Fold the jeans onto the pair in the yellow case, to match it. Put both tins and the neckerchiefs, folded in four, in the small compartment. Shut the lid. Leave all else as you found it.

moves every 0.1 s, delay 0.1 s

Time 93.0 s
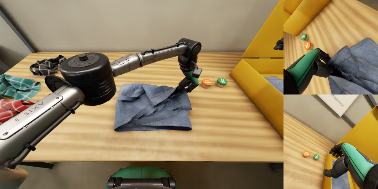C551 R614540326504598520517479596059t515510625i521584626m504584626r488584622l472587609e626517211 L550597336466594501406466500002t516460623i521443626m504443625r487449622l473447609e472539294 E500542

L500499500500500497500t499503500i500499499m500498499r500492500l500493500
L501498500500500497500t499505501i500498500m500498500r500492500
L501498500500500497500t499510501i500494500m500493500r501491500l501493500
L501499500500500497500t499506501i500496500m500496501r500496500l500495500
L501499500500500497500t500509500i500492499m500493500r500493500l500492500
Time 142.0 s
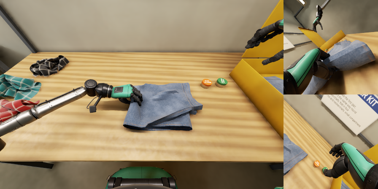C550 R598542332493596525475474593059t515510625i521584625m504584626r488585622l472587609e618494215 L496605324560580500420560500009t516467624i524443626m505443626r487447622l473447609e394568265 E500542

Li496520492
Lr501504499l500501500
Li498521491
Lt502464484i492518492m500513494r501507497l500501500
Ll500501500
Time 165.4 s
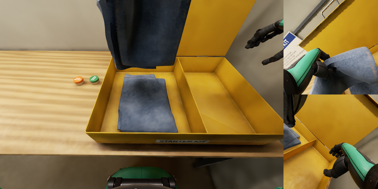C551 R598542332493596525475474593059t515510625i521584625m504584626r488585622l472587609e618494215 L504492345500598517500517402008t515468625i523445626m505445626r487450621l473451609e432478275 E500542

hold
hold
hold
hold
hold
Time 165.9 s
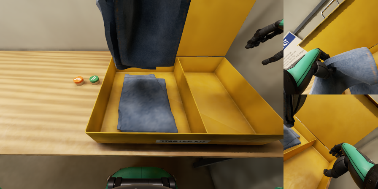C551 R598542332493596525475474593059t515510625i521584625m504584626r488585622l472587609e618494215 L504492345500598517500517402008t515468625i523445626m505445626r487450621l473451609e432478275 E500542

hold
hold
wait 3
L501503509
L501510519
L501513524
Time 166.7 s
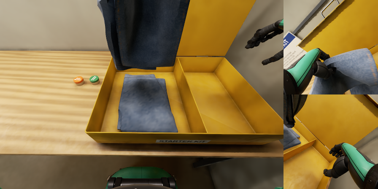C550 R598542332493596525475474593059t515510625i521584625m504584626r488585622l472587609e618494215 L504494349500599517500517401008t515468625i523445626m505445626r487450621l473451609e433480277 E500542

L501512524
L501512521
L501511519
L501510518
L501511516e505507506
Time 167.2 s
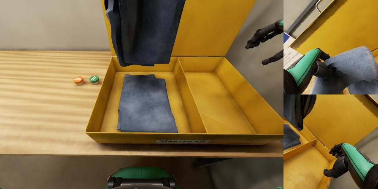C551 R598542332493596525475474593059t515510625i521584625m504584626r488585622l472587609e618494215 L505502361500599517500517401008t515468625i523445626m505445626r487450621l473451609e437485282 E500542

L500512515500501500500e503505504
L500511514
L500510512
L500512511
L500511511
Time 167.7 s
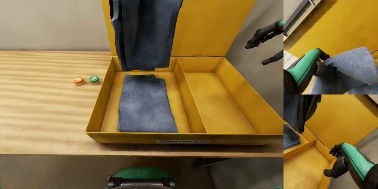C550 R598542332493596525475474593059t515510625i521584625m504584626r488585622l472587609e618494215 L505510369500599517499517401008t515468625i523445626m505445626r487450621l473451609e439489285 E500542

L501511511
L500511511
L500510510
L500510508
L500511506
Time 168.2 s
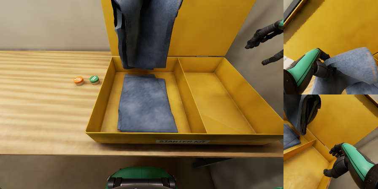C551 R598542332493597525475474593059t515510625i521584625m504584626r488585622l472587609e618494215 L505517375500599517499517401008t515468625i523445626m505445626r487450621l473451609e441493288 E500542

L499511504
L499510502
L500510499e496501499
L500510497e496500499
L500509497e495501499
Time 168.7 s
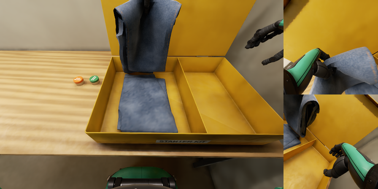C551 R598542332493597525475474593059t515510625i521584625m504584626r488585622l472587609e618494215 L505524376500599517499517401008t515468625i523445626m505445626r487450621l473451609e439494289 E500542

L500510497e495502500
L500510496e495502500
L500509496e494502499
L500508495e495502500
L499508495e496501500
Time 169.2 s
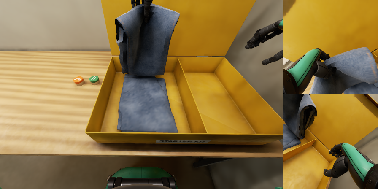C550 R598542332493596525475474593059t515510625i521584625m504584626r488585622l472587609e618494215 L505530375500599517499517401008t515468625i523445626m505445626r487450621l473451609e437496290 E500542

L499508495e496501500
L500507496e496501499
L500506495
L500506495
L500505495
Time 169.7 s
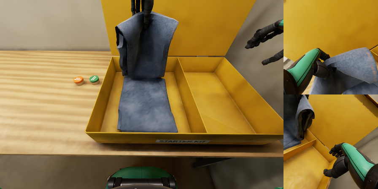C551 R598542332493596525475474593059t515510625i521584625m504584626r488585622l472587609e618494215 L505535372500599517499517402008t515468625i523445626m505445626r487451621l473451609e435496290 E500542

L500505495
L500503496
hold
hold
hold
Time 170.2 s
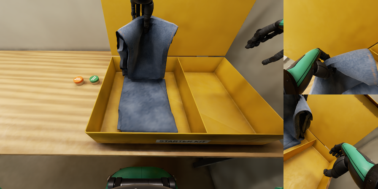C551 R598542332493596525475474593059t515510625i521584625m504584626r488585622l472587609e618494215 L505537371500599517499517401008t515468625i523445626m505445626r487450621l473451609e434496290 E500542

hold
hold
L500497499
hold
hold
hold
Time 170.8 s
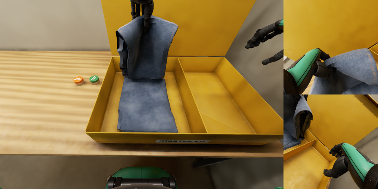C551 R598542332493596525475474593059t515510625i521584625m504584626r488585622l472587609e618494215 L505537371500599517499517401008t515468625i523445626m505445626r487450621l473451609e434496290 E500542

hold
hold
L500500490
L500503480
L500503476
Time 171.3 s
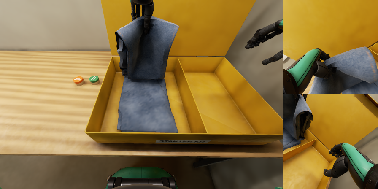C551 R598542332493597525475474593059t515510625i521584625m504584626r488585622l472587609e618494215 L506538367500598517499517402008t515468625i523445626m505445626r487450621l473451609e432496289 E500542

L499504476e490494494
L499504477e491494494
L500504478e492494494
L500505479
L500505479
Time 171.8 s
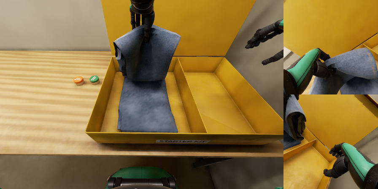C551 R598542332493596525475474593059t515510625i521584625m504584626r488585622l472587609e618494215 L505542356500598518499518402008t515468625i523445626m505445626r487450621l473451609e427493286 E500542

L500505479
L500505479
L499506480
L500506480
L500506481e497496496
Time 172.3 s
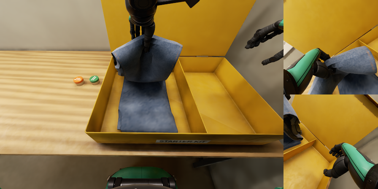C551 R598542332493596525475474593059t515510625i521584625m504584626r488585622l472587609e618494215 L505546345500598518499518402008t515468625i523445626m505445626r487450621l473451609e423493285 E500542

L500507481e497496496
L500507481e498497497
L500508481
L499508481
L499509481
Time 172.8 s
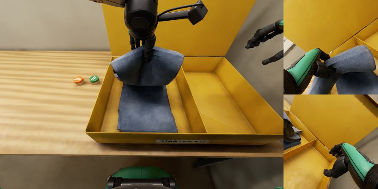C551 R598542332493596525475474593059t515510625i521584625m504584626r488585622l472587609e618494215 L505551335500598518499518402008t515468625i523445626m505445626r487450622l473451609e422492283 E500542

L500510480499500500500
L500512480
L500513480
L500514479498500500500e502499500
L500515479e503499500
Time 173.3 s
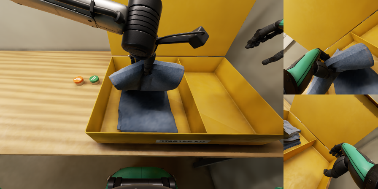C551 R598542332493596525475474593059t515510625i521584625m504584626r488585622l472587609e618494215 L505558325500599517498517401008t515468625i523445626m505445626r487450622l473451609e422492283 E500542

L500515480e504501502
L500516482499499500500e505501503
L500515484
L500515485499500500500
L500515486
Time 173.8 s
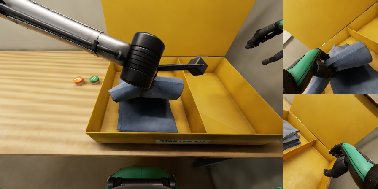C550 R598542332493596525475474593059t515510625i521584625m504584626r488585622l472587609e618494215 L505568316500599516499516401008t515468625i523445626m505445626r487450622l473450609e424493285 E500542

L499515487498500500500
L499515488
L500515488
L500515489l500501500
L500515491e508503504
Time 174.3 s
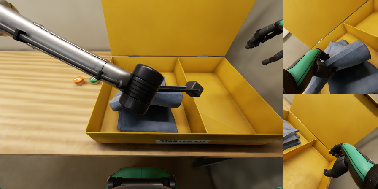C551 R598542332493596525475474593059t515510625i521584625m504584626r488585622l472587609e618494215 L505577310500599514499514401008t515468625i523445626m505445626r487450622l473451609e427496288 E500542

L500514492499500500500
L500508495
hold
L500499499
hold
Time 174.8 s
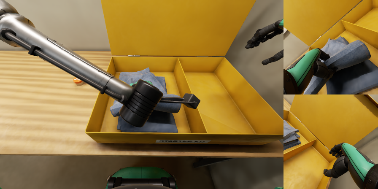C551 R598542332493596525475474593059t515510625i521584625m504584626r488585622l472587609e618494215 L505581308500599514499514401008t515468625i523445626m505445626r487450622l472451609e429497289 E500542

hold
L500503496
L500508493
L500511492
L500511493
L500510494
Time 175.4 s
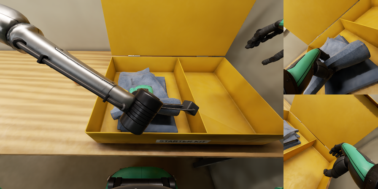C551 R598542332493596525475474593059t515510625i521584625m504584626r488585622l472587609e618494215 L505585306501599514499514401008t515468625i523445626m505445626r487450622l472451609e432500291 E500542

L500510494
L500510495
L500510496e508503502
L500509497
L500508497
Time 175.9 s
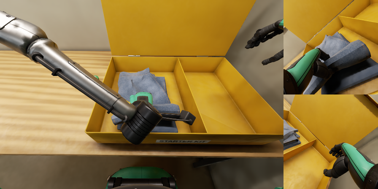C551 R598542332493596525475474593059t515510625i521584625m504584626r488585622l472587609e618494215 L505591304500599514499514401008t515468625i523445626m505445626r487450621l472451609e435502293 E500542

L500505498
hold
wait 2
L500500499t504463485m499512495
L500500498499500500500t503470488i497515493m499509496r501501499l500497500
Lt501486496i498504497m499501498r501494500l499493500
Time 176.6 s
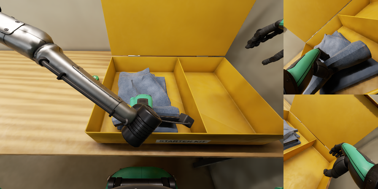C551 R598542332493596525475474593059t515510625i521584625m504584626r488585622l472587609e618494215 L505593303500599514499514401009t515468625i523444626m504445626r487450622l473451609e436503293 E500542

L500499498498500500500t500494499i498499499m500499499r501493500l500492500
L500499498t500501499i499494499m500493499r501492499l500487500
L500499498498500500500t500497499i499499499m500498499r500494500l500494500
L500499498t500501499i499495499m500493499r500491500l501493500
Lt501499499i500498499m500496500r500496501l500496500
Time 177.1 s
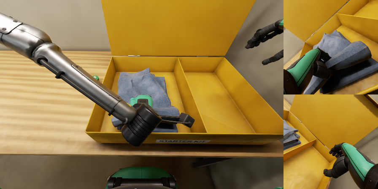C550 R598542332493596525475474593059t515510625i521584625m504584626r488585622l472587609e618494215 L505593302500599511498511401018t515470625i521437626m504437625r488438621l472438609e435503293 E500542

L500499499499500500500t501505499i500492499m500491500r500493500l500492500
L500499498498500500500t501502499i500496499m500498500r500498500l500495500
Lt500508499i500492500m500495500r500493500l500492500
L500499499499500500500i500497500m500498500l500495500
L500499499498500500500t500510499i500495501m500494500r500492500l500493500
